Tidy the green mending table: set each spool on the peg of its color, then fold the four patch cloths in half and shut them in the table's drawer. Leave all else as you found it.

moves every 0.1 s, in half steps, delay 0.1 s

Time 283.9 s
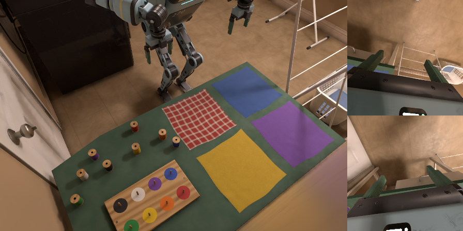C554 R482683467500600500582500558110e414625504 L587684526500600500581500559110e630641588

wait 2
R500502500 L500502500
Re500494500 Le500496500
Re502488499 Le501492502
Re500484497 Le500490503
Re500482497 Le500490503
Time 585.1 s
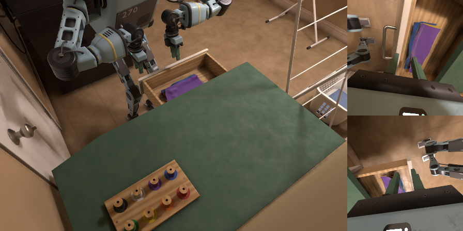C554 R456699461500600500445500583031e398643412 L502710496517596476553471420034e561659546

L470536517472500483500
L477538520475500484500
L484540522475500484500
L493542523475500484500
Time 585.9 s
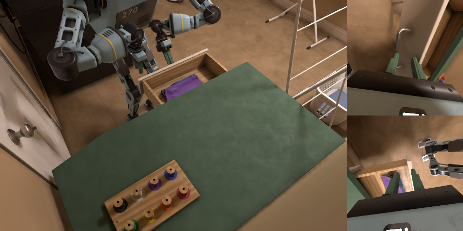C554 R456699462500600500445500583031e398643412 L495727506537573443540432439034e551676548

L500526517487500492500e485536546
L502512509494500495500e492520526
L501504502e497506510
Le498500501
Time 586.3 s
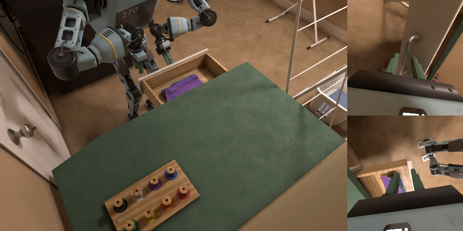C554 R456699462500600500445500583031e397643412 L496732510542565436536424446034e548683557

hold
L500502500
L502504496
L506508491e501506514
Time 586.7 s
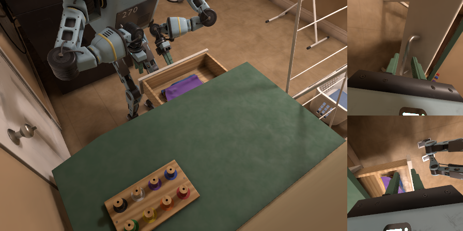C554 R456699462500600500445500583031e397643412 L496733509542565436535424446034e548683557

L509514486e501510524
L512518483e500510530
L511514484e499508526
L507510490e499506518
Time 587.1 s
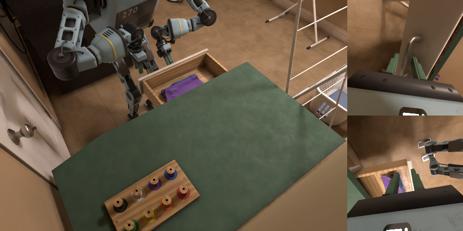C554 R456699462500600500445500583031e397643412 L498735507542565437535424446034e548685561

L504506495
hold
hold
hold
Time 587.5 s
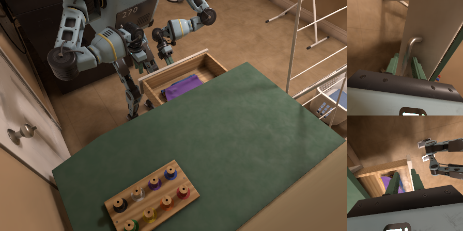C554 R456699462500600500445500583031e397643412 L499737505542565436535424446034e547686563

hold
L500500500498500501466
hold
L500500500500500500500
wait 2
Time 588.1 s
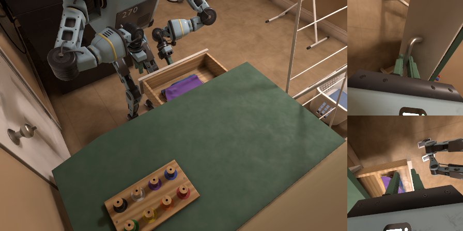C554 R456699462500600500445500583031e397643412 L499737505542565436536424446011e547686564

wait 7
L501498494
L506498488
L510498480
L515498474
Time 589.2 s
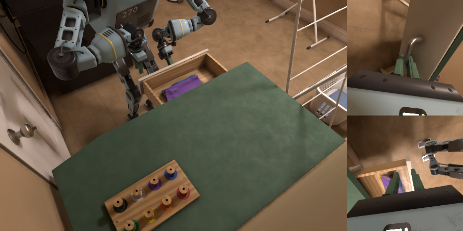C554 R456699462500600500445500583031e398643412 L499737504542565436536424446011e548685564

L521498464
L526498455
L530498450e513480478
L533498447
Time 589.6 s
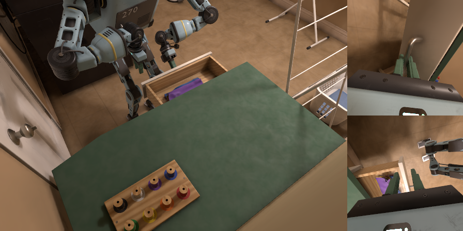C554 R456699462500600500445500583031e398643412 L504737497542565436536424446011e550683562

L532498446
L532498446
L531498449
L531498449e507482477
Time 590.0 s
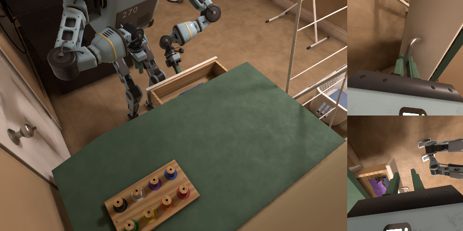C554 R456699462500600500445500583031e398643412 L511737486542565437536424446011e552679558

L532498446e506480475
L532498446e505482476
L531498449e503486478
L530498450e501486479
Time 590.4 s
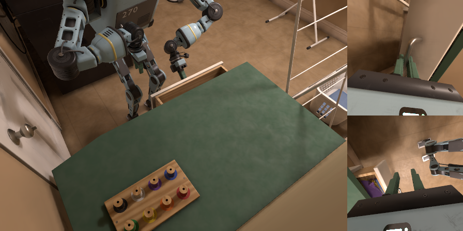C554 R456699462500600500445500583031e398643412 L518737475542565437536424446011e553675554

L531496449e500486477
L530496447e497486477
L530496447e497488477
L530496450e497488477
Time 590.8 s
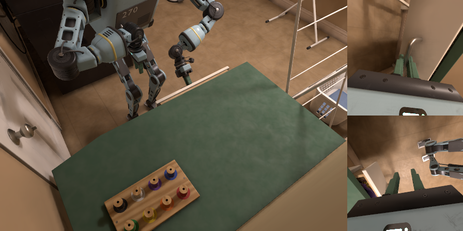C554 R456699462500600500445500583031e398643412 L525737465542565437536424446011e554673550

L526496455e496490478
L521496461e495492481
L516496468e495494484
L512496473e496494485
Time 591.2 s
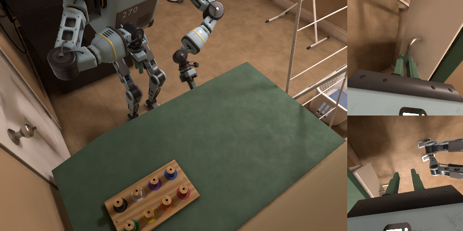C554 R456699462500600500445500583031e398643412 L531737456542565437536424446011e553670546

L510496477
L508496481
L506496485
L503496488
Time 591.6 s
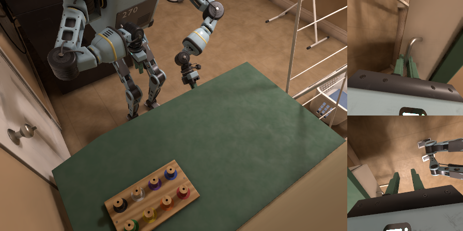C554 R456699462500600500445500583031e398643412 L534737453542565437536424446011e553669543

L502496489
L501496492
L500496493
hold
